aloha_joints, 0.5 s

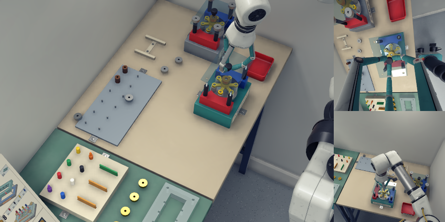R joints 131 70 -104 118 -80 99 84, 436 -299 180, 15 -8 -99, -78 60 -16, 15, tips 0 -13 198, 12 8 199, -13 7 199. Torso joints 281. Base. Camera 48 793 1439, 29 -53 -80, -85 -52 4
[2.293, 1.219, -1.823, 2.053, -1.396, 1.734, 1.467, 0.09, 0.000, -0.013, 0.198, 0.012, 0.008, 0.199, -0.013, 0.007, 0.199, 0.281, 0.000, 0.000, 0.000]

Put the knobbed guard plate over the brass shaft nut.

[2.255, 1.233, -1.829, 1.986, -1.341, 1.723, 1.367, 0.15, 0.000, 0.009, 0.190, -0.021, -0.011, 0.182, 0.021, -0.012, 0.181, 0.281, 0.000, 0.000, 0.000]
